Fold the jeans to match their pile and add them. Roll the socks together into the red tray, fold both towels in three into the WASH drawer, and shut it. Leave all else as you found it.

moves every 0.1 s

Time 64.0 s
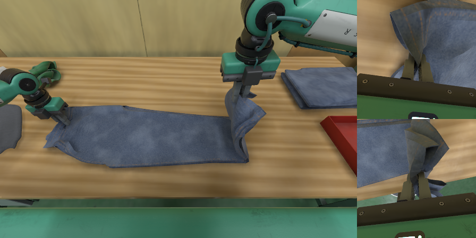C552 R540579328510599500599490501009e625535314 L386632345509600500600491500009e343566261 E500552

R459512499500500493500e452478527
R459515500500500493500e450481525
R460517499500500493500e449491524
R462519500500500494500e449501523
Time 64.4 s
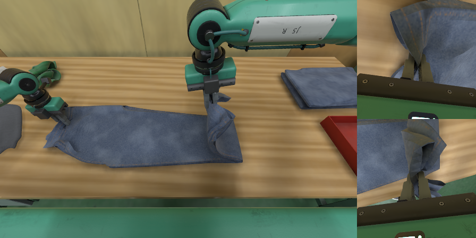C552 R523585328521598500598479501009e604528325 L386632345509600500600491500009e344566261 E500552

R464522500501500494500 L500502499500499501500
R465524499501500493500
R467526499500499493500
R468528500500499493500
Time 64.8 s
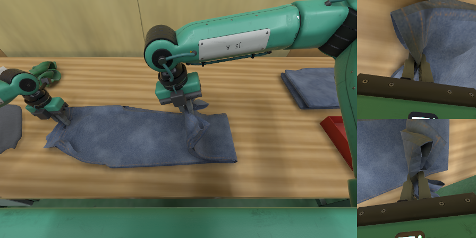C552 R507596328531595500595469501008e582532332 L386632345509600500600491501009e344566260 E500552

R470529500500500494500e452509508
R471530499500500494500e451499503
R470530499501500494500e451503502
R471530500501500495500e455513502
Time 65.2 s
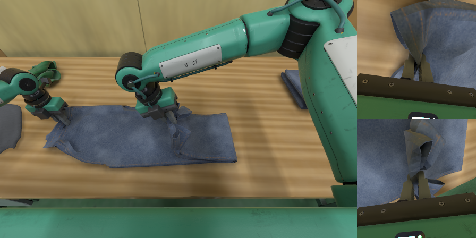C552 R496607328540592500592460501008e562533334 L386632345509600500600491501009e344565260 E500552

R475530500500500496500e461518501
R479528500500500497500
R483522499500500497500
R487517499
